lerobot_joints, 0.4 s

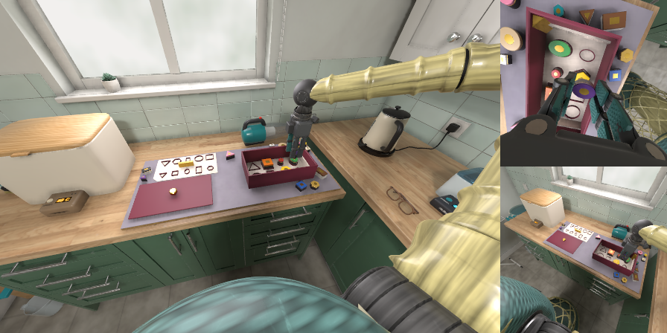R joints 157 57 20 119 -66 -71 -42, 599 -401 156, 0 0 -100, -98 18 0, 36. Torso joints 637. Base. Head -20 42. Camera 129 -30 582, 69 -26 -67, -35 -94 0
{"j1.pos": 157.2, "j2.pos": 57.4, "j3.pos": 20.3, "j4.pos": 119.2, "j5.pos": -65.6, "j6.pos": -71.0, "j7.pos": -42.5, "grip.pos": 32, "t1.pos": 636.9, "forward.pos": 0.0, "left.pos": 0.0, "turn_left.pos": 0.0, "pan.pos": -20.3, "tilt.pos": 42.2}

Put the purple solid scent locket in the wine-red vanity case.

{"j1.pos": 160.0, "j2.pos": 61.9, "j3.pos": 16.4, "j4.pos": 117.7, "j5.pos": -68.4, "j6.pos": -73.3, "j7.pos": -48.4, "grip.pos": 24, "t1.pos": 636.7, "forward.pos": 0.0, "left.pos": 0.0, "turn_left.pos": 0.0, "pan.pos": -20.3, "tilt.pos": 42.2}
